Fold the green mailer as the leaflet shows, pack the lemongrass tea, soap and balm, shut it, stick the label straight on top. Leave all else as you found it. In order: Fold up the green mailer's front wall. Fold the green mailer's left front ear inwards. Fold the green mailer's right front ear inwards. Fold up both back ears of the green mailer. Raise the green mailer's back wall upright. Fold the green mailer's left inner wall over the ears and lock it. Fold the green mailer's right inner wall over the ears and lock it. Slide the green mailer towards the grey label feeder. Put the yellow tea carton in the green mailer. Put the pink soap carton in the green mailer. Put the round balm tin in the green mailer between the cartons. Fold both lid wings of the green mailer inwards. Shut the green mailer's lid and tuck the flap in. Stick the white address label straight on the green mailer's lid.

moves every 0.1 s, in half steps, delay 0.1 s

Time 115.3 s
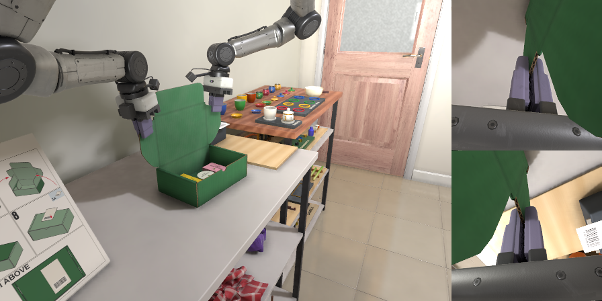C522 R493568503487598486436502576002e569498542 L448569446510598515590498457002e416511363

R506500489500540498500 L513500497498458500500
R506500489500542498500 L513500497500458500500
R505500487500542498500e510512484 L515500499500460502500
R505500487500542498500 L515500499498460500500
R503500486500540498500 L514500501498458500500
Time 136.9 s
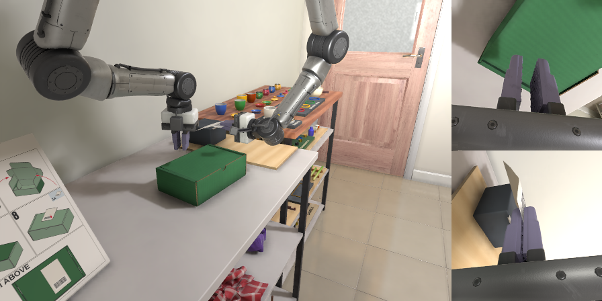C522 R498582508417502556498400501000e583517509 L469584461498600501599502487014e423517396

R487502391498504498500
R487502389498504500500
R487502389498504500500
R488502393500504498500 L505504505
R488506397500504498500 L510506512
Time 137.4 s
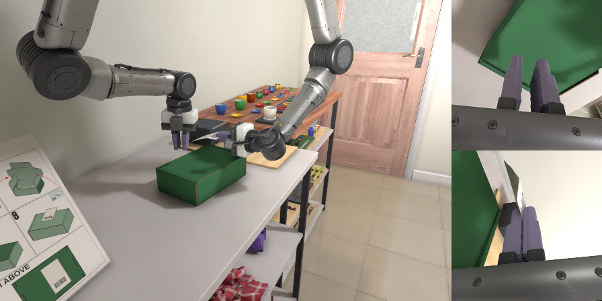C522 R495582477419504559497400503000e580525487 L469585461498600501599502487014e423517397

R491516418498504498500 L516508520
R494526441497502497500 L518510522
R498534471497502495500 L519512525
R501538486495500495500 L520510523
R503534497495500493500 L516508520
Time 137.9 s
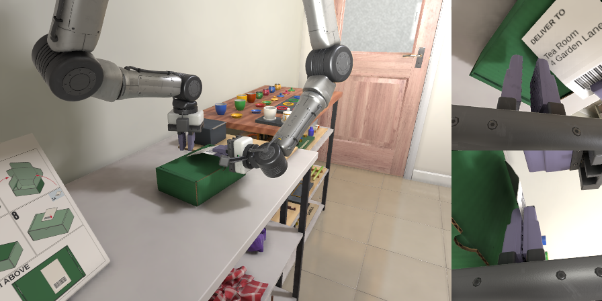C522 R494588464421507561494400505000e575528476 L473587466498600501599502487014e427519401

R504528499495500493500 L513508517
L508504510
hold
R500500500
hold
hold
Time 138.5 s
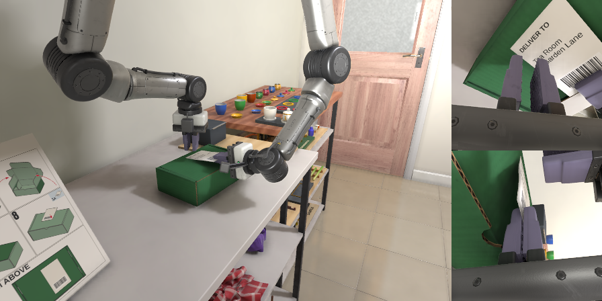C522 R495593463421512560491401507000e573529474 L475588468498600501599502487014e430520404

hold
R498500500
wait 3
L507506508
L513512515
L521522525
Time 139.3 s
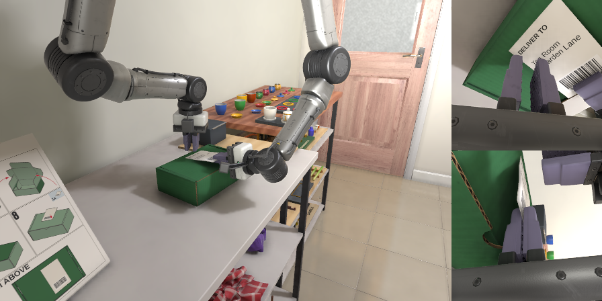C522 R494593463421512560491401507000e573529474 L476589470498600501599502487014e432520405

L522530529
L516534522
R500500500498500500514 L508532510e519502516
R498500500 L500528500
L500520500
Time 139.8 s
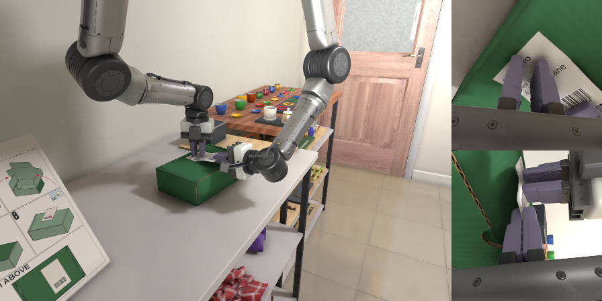C522 R494593463421512560490401508000e573529474 L479596474498600501599502487014e437521410

L500518500
L500518500
R502496500
R504494499
R514492491
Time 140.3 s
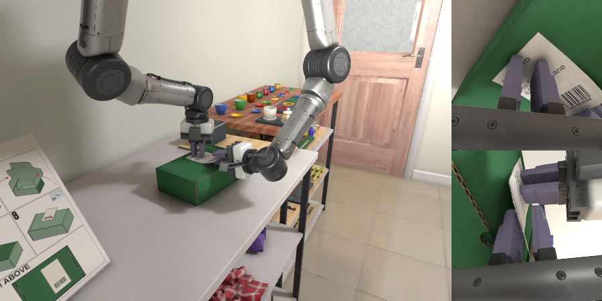C522 R494592463421512560490401508014e573529474 L479596474498600501599502487014e438521410

R529490482 L500516500
R553484471 L500508500
R573476465502500500526 L502498498
R591466469 L510488494
R597456478 L519482486
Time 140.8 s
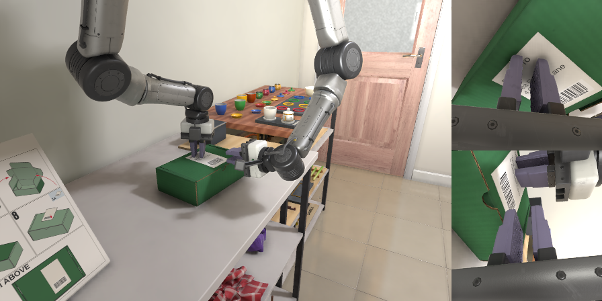C522 R506588457421512560490401507014e580526473 L480596474498600501599502487014e437521410

R595454486 L530486476
R583460487 L535498471
R559472490e537478516 L526512477
R536482494e520486512 L513522488
R515492499 L504522499
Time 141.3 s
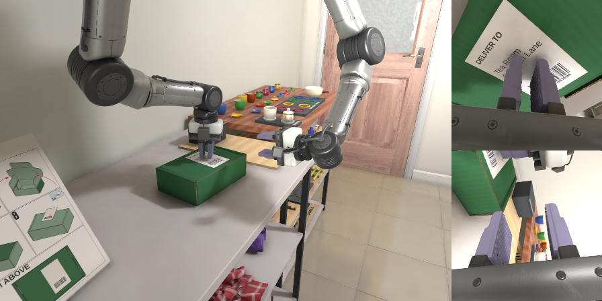C522 R527578453421512560490401508040e596519476 L486595469498600501599502487014e439523407

L500520500
hold
R502500502
L500508500
L502498498
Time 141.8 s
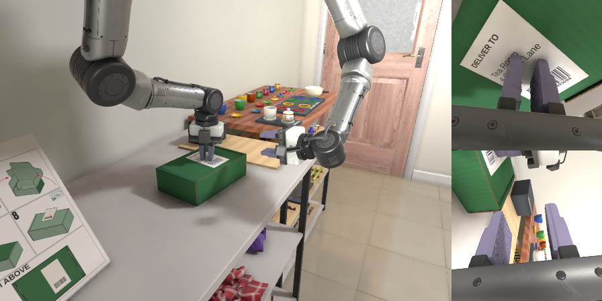C522 R528578453421512560491401507040e597518477 L487597469498600502599503487014e441523407

L510488492
L520480484
L530486476e504502493
L535498473e510506492
L527512479e513508495
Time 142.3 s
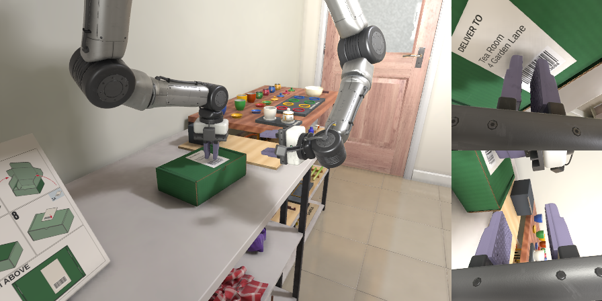C522 R528578453421512560491401507040e597518477 L492594464498600501599503487014e441524405

L515522489
L503524497
L500520500
L500516500
hold
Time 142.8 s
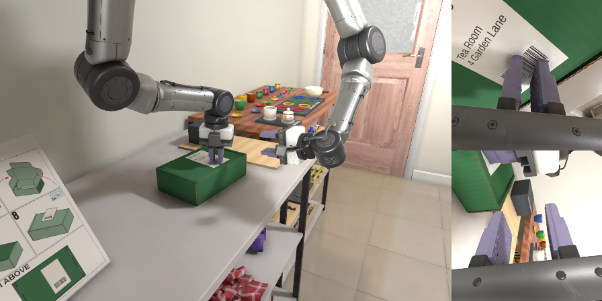C522 R528578453421512560491401507040e597518477 L494597463498600502599503487014e443525405

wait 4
R503498503
hold
hold
hold
L500504500
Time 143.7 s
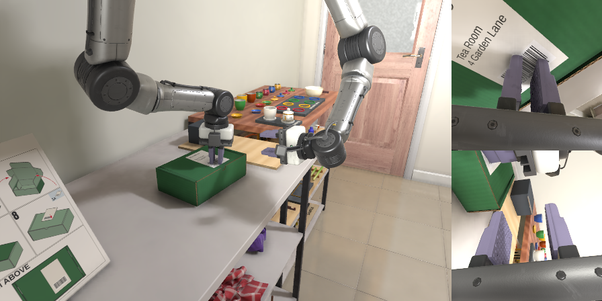C522 R528578454421512560491401507040e597518477 L494597463497600502599503487014e443525405

L500490498
L495460493
L485432482500500500540
L467424462500500500540
L453428443500500500540e435480453
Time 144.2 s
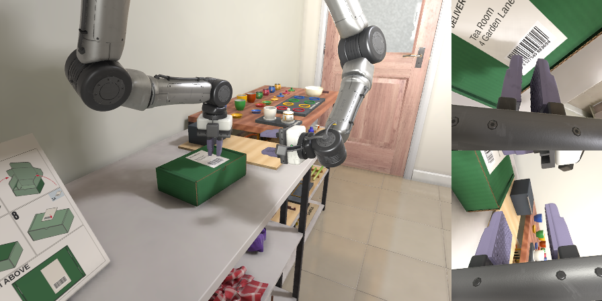C522 R528578454421512560491401507040e597518477 L492587461498600502599503487014e440524403

L445432431498500500540e428474443
L445434431498500502540e433472440
L450440436500500502532e441474440
L455446443500500500500e448474446
L466462458
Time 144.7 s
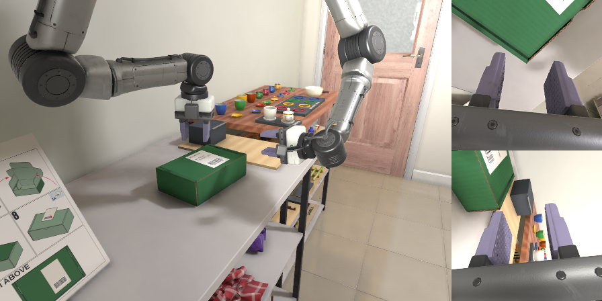C522 R528578454421512560491401507040e597518477 L479569443498600502599503487054e421517386

L479476473
L492490488
L497496497
hold
hold
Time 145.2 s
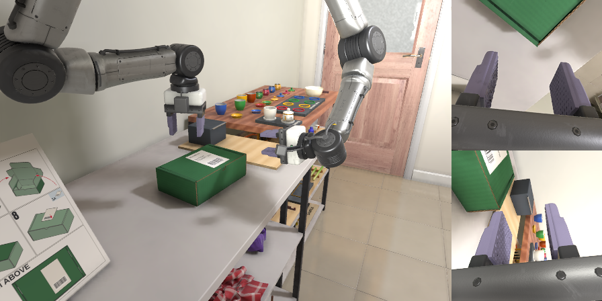C522 R528578454421512560491401507040e597518477 L476566439498600501599502487060e418515382

hold
hold
hold
hold
hold
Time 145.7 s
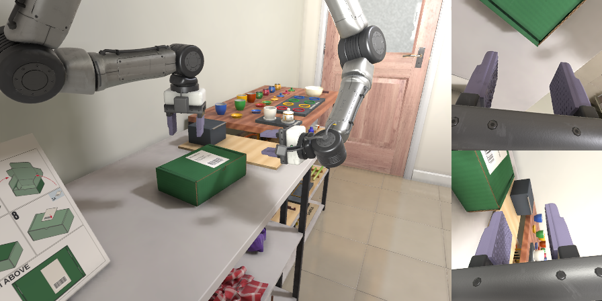C522 R528578454421512560491401507040e597518477 L476566439498600501599503487060e418515382

hold
hold
hold
hold
hold
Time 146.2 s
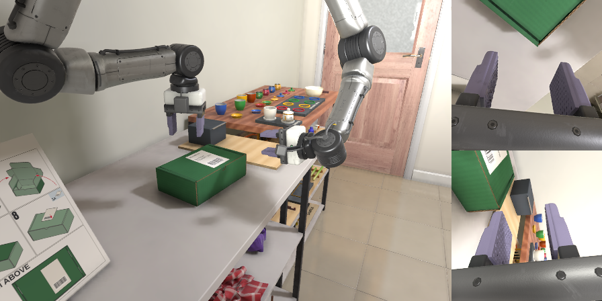C522 R528578454421512560491401507040e597518477 L476566439498600501599503487060e418515382

done
